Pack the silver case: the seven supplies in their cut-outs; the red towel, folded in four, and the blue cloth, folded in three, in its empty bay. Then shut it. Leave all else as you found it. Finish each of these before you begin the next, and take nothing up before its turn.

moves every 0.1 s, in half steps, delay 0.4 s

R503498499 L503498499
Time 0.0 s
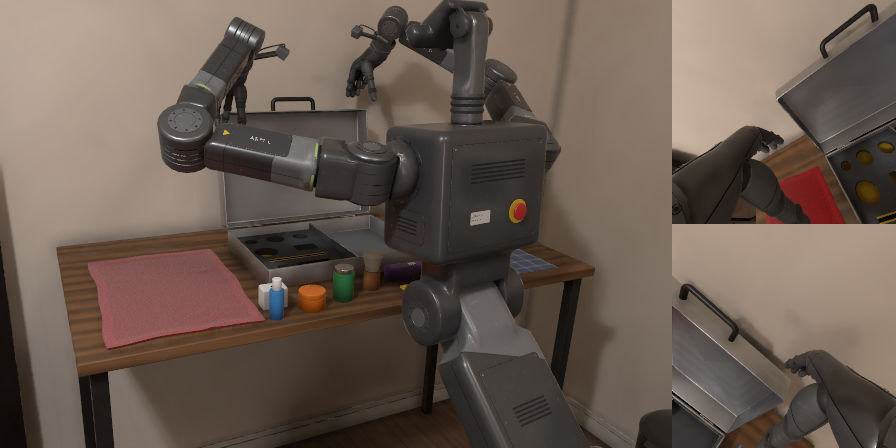C518 R520542686500600500445500584096t515488623i521606624m504606625r487607622l472604602e604528654 L442555604500600500555500416096t515512623i521394624m504394625r487393622l472396602e437548520

hold
Li501500500r500511501l500502501
Li502500500m501500500r500542494l502524507
Li502500500m502500500r502563467l506554496
Lr503550448l507560468
Ll505538455
Ll501511465
Ll500500486
Lr500499495l500499494
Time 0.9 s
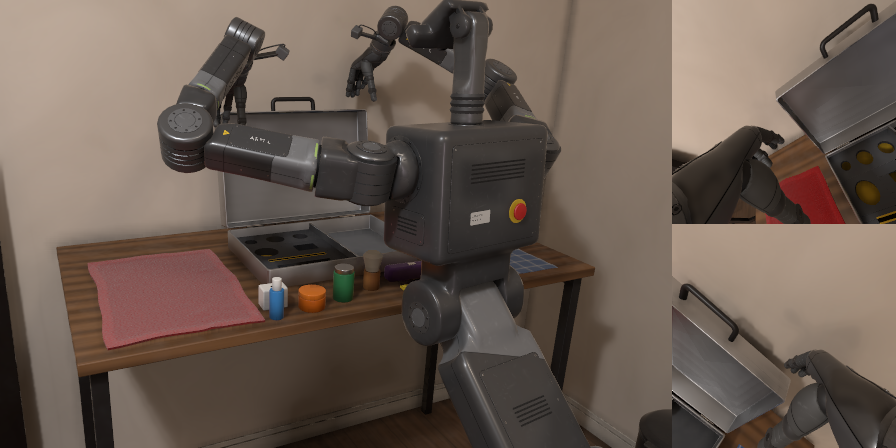C518 R520543686500600500445500584096t515488623i521606624m504606625r487607622l472604602e604528654 L442555604500600500555500416096t515512623i523395624m505394625r488450602l476439605e437549520

hold
Ri501500500r500489501l500498501
Ri502500500m501500500r500458494l502476507
Ri502500500m502500500r502437467l506446496
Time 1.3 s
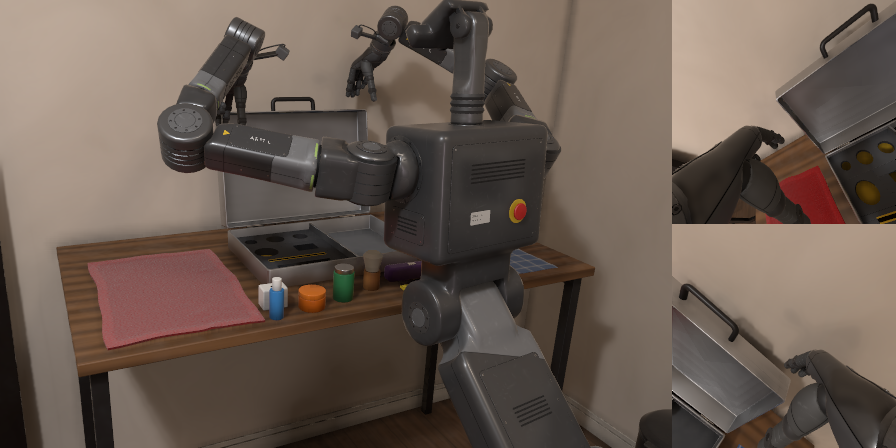C518 R520542686500600500445500584096t515488623i521606624m504606625r487607622l472604602e604528654 L442555604500600500555500416096t515512623i523394624m506394625r490461570l478462562e437549520

Rm502500500r503450448l507440468
Rl505462455
Rl501489465
Rl500500486
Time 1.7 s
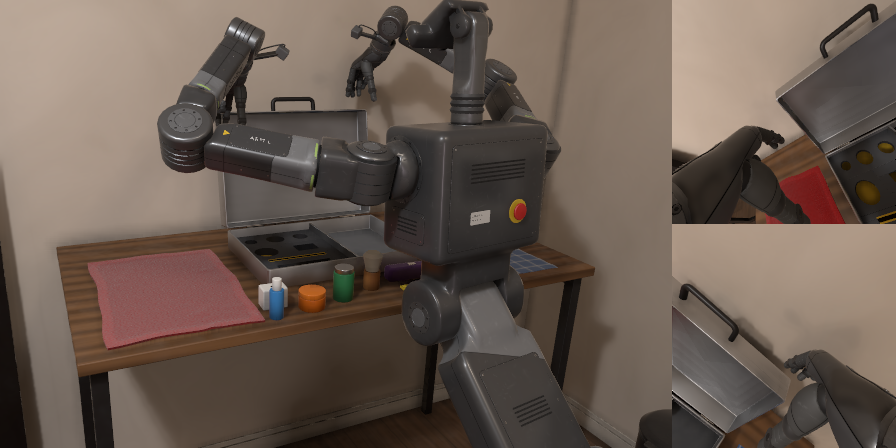C518 R520542686500600500445500584096t515488623i523605624m505606625r487576620l473588608e604528654 L442555604500600500555500416096t515512623i523394624m506394625r490460566l479461560e437549520

Rr500501495l500501494
R503492497 L503490497
R503478497e499484497 L503476497e501500513
R504458495e501466494 L505460498502500501500e502492521
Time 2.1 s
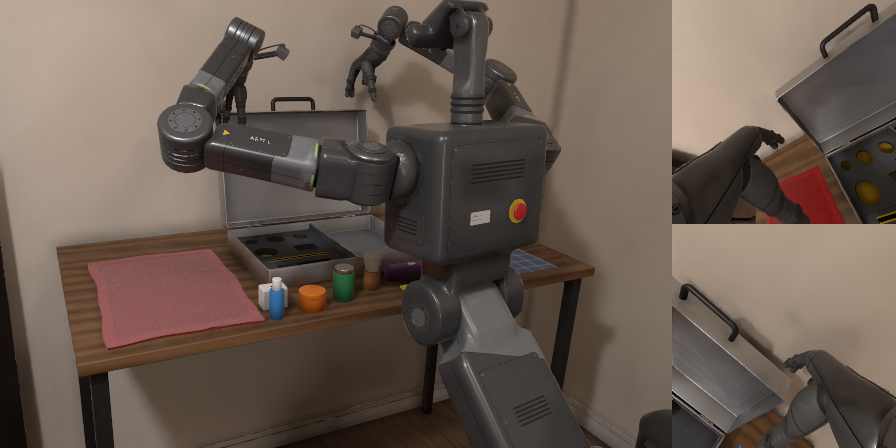C518 R520542686500600500445500584096t515488623i523606624m506606625r490539571l478538564e604528654 L442555604500600500555500416096t515512623i523394624m506394625r490460566l479461560e437549520

R506444496502500501500e500450491 L505448498e504478520
R505442498e496448489 L503440497e506470520
R502442501e494450489 L503440499e507468523
R501450503e495454491 L502448501e506470520
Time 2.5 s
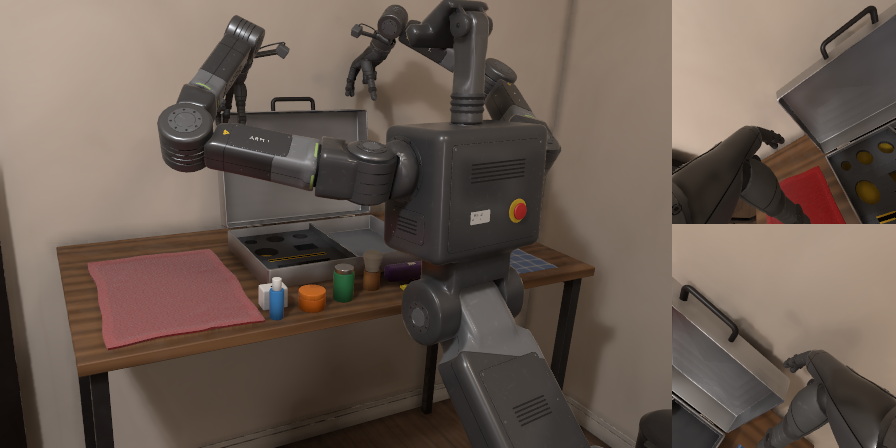C518 R520540686500600500445500584096t515488623i523606624m506606625r490540566l478539560e604524654 L442552604500600500555500416096t515512623i523394624m506394625r490460566l479461560e437548522

R502454501e496456494 L501454503e506470516
R502458501e498458495 L502458501e505470513
R502460501e497460497 L503460499e504474515
R503470499e502466501 L503468499e505482513
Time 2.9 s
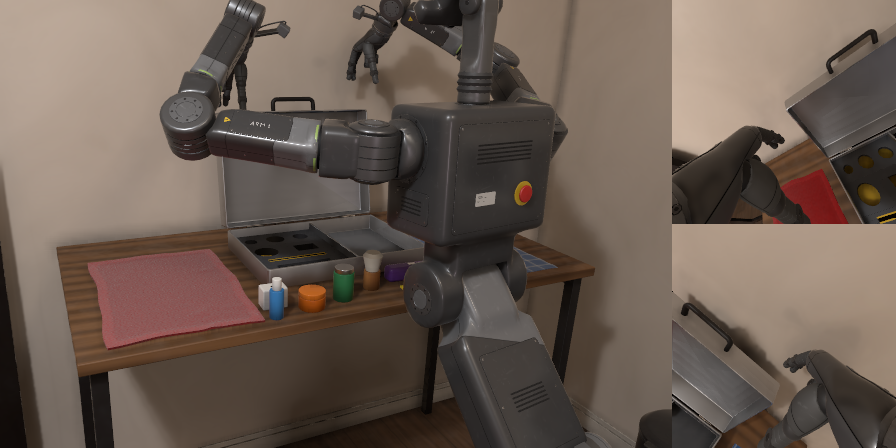C518 R520528686500600501445499584096t515488623i523606624m506606625r490540566l478539560e603514651 L443540604500600501555501416096t515512623i523394624m506394625r490460566l479461560e438542526

R503484499e504480502 Le506494511
hold
R504502500498500499500
hold
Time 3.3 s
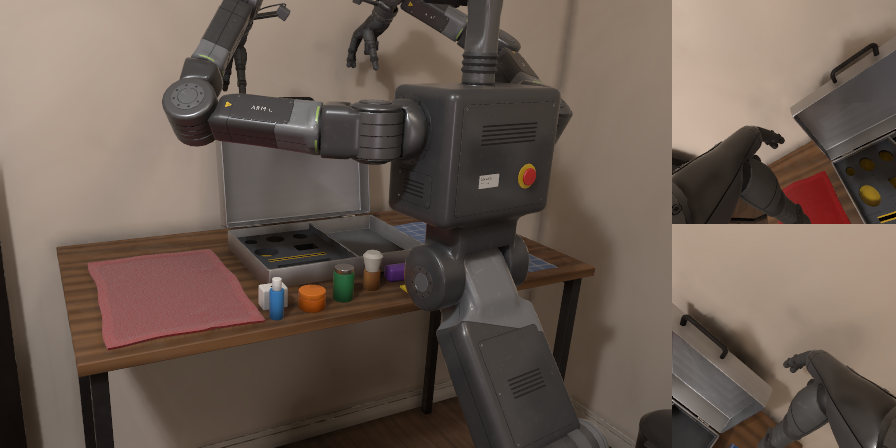C518 R520520686500600500445500584096t515488623i523606624m506606625r490540566l478539560e603506651 L442532604500600501555501416096t515512623i523394624m506394625r490460566l479461560e439536528

hold
L503496499498500499500
R503496499 B497499501
B488496504
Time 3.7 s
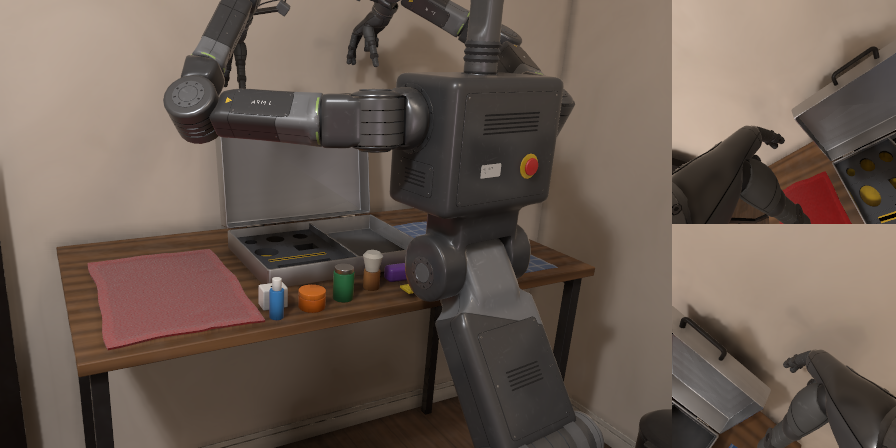C518 R520519686500600500445500584096t515488623i523606624m506606625r490540566l478539560e604505651 L442531604500600501555501416096t515512623i523394624m506394625r490460566l479461560e439537529

B475491510
B462485515
B453481518
B447480519
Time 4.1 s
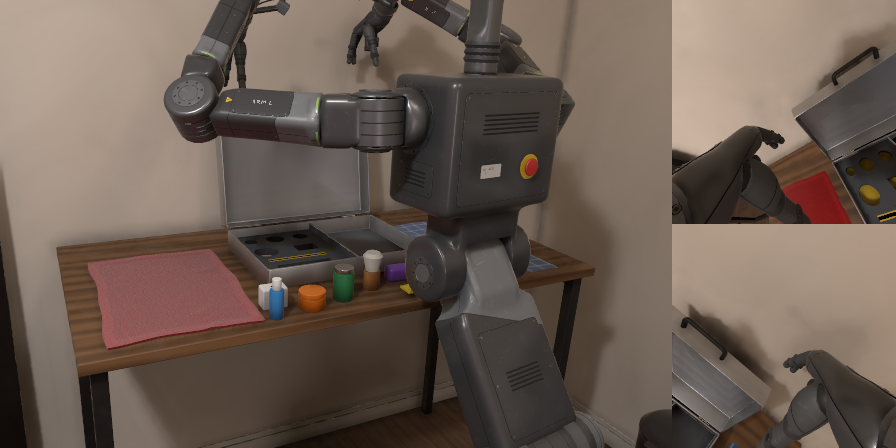C518 R520519686500600500445501584096t515488623i523606624m506606625r490540566l478539560e605505650 L442532604501600500555499416096t515512623i523394624m506394625r490460566l479461560e441537527

B446479520
L496502505500500500500 B449480519
L492504507 B455483517
B465487514
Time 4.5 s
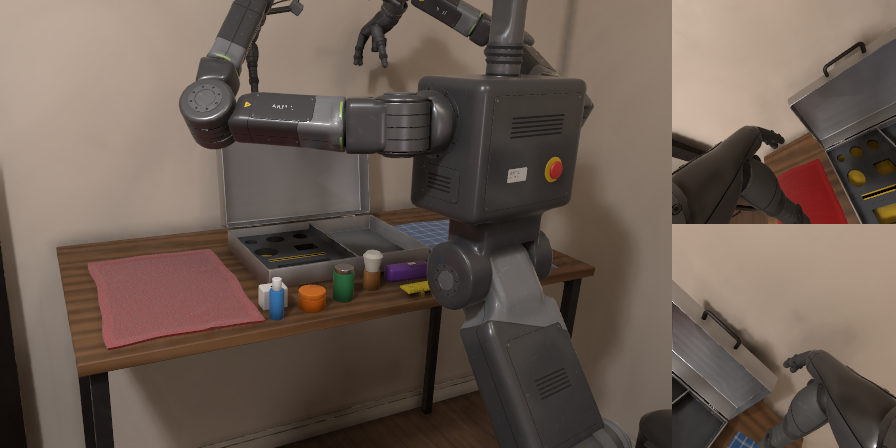C518 R530519672500600500441500581096t515488623i523606624m506606625r490540566l478539560e617505640 L456531586500600500559500419096t515512623i523394624m506394625r490460566l479461560e459536508

B478492509
B491496504
hold
hold
